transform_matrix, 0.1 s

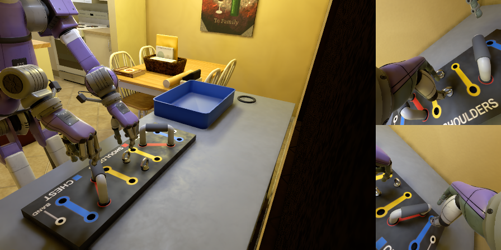R 577 -182 176, 0 0 -100, 97 26 0, 25, tips 15 19 125, 15 74 126, 6 44 75, -10 40 66. L 536 12 109, 0 0 -100, -100 1 0, 19, tips 16 -23 124, 15 -70 125, 6 -43 74, -10 -40 66. Base. Camera 1025 -504 545, -40 79 -46, 88 47 6
right matrix: -0.260 0.966 0.003 0.577 0.966 0.260 -0.005 -0.182 -0.006 0.002 -1.000 0.176; gripper: 0.025; thumb: 0.015 0.019 0.125; index: 0.015 0.074 0.126; middle: 0.006 0.044 0.075; ring: -0.010 0.040 0.066
left matrix: -0.013 -1.000 -0.003 0.536 -1.000 0.013 0.002 0.012 -0.002 0.003 -1.000 0.109; gripper: 0.019; thumb: 0.016 -0.023 0.124; index: 0.015 -0.070 0.125; middle: 0.006 -0.043 0.074; ring: -0.010 -0.040 0.066
base: 0.000 0.000 0.000

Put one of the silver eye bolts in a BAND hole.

right matrix: -0.260 0.965 0.003 0.577 0.965 0.260 -0.005 -0.182 -0.005 0.002 -1.000 0.176; ring: -0.010 0.040 0.065
left matrix: -0.007 -1.000 -0.003 0.536 -1.000 0.007 0.003 0.012 -0.003 0.003 -1.000 0.095; gripper: 0.014; thumb: 0.016 -0.026 0.124; index: 0.015 -0.065 0.125; middle: 0.006 -0.044 0.074; ring: -0.010 -0.040 0.065
